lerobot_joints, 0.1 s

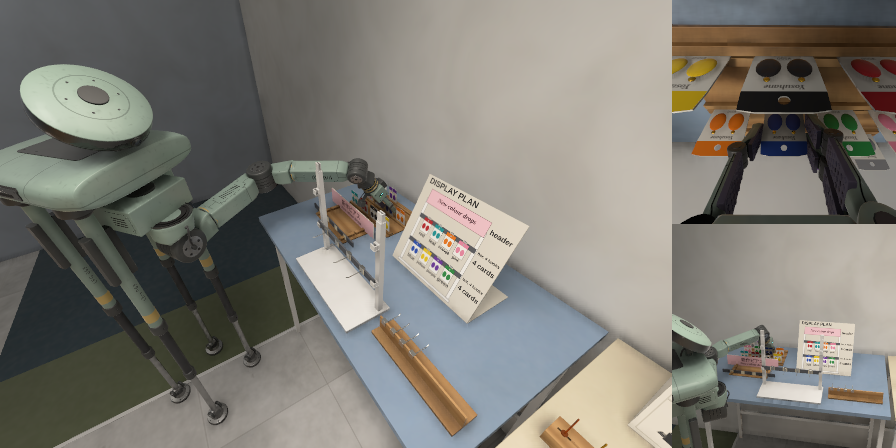R joints -81 100 89 73 107 68 132, 763 534 57, 37 45 -81, -77 64 0, 51. Torso joints 600. Base. Camera 975 -492 747, -32 73 -60, 93 36 -7
{"j1.pos": -80.6, "j2.pos": 99.7, "j3.pos": 89.4, "j4.pos": 73.3, "j5.pos": 106.9, "j6.pos": 67.8, "j7.pos": 132.1, "grip.pos": 43, "t1.pos": 600.0, "forward.pos": 0.0, "left.pos": 0.0, "turn_left.pos": 0.0}

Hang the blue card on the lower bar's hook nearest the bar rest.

{"j1.pos": -80.5, "j2.pos": 100.2, "j3.pos": 89.1, "j4.pos": 73.0, "j5.pos": 106.4, "j6.pos": 68.2, "j7.pos": 132.4, "grip.pos": 38, "t1.pos": 600.0, "forward.pos": -0.1, "left.pos": -0.2, "turn_left.pos": 0.0}
